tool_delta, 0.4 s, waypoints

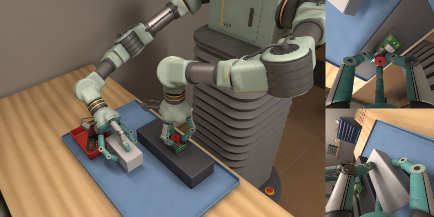R -145 645 612, 55 52 -66, -33 86 40, 51, tips 0 -21 146, 34 21 146, -35 20 146. L 14 622 639, 0 100 0, -37 0 93, 31, tips 0 24 146, 20 -12 146, -21 -12 146. Base. Camera 725, -3 62 78, 100 4 0

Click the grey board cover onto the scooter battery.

R500500500500500500485t500507498i480494494m519494495 L500500500500500527491t500497500i495503500m505503500 B500500500
